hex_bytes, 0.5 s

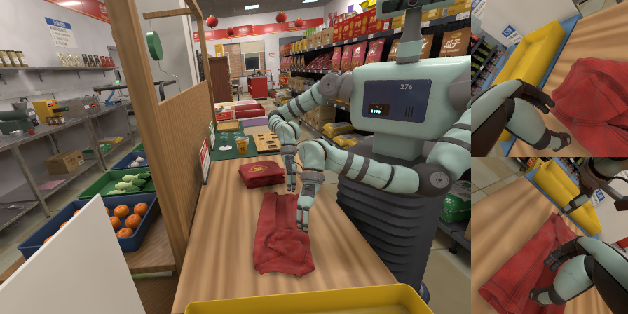R 170 434 739, 0 100 1, -23 1 -97, 38, tips 13 14 105, 18 65 106, 4 64 105. L 155 432 524, 1 100 0, 42 0 91, 43, tips 13 -11 105, 18 -67 105, 3 -66 106. Base. Camera 1333, -4 37 93, 99 10 0

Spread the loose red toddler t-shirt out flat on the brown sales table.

61A78B8047DA7F77C4B488078507EE8007A47EE8007DE801881ADA81880C812A039B58027BA8017FF836800800846804800800800
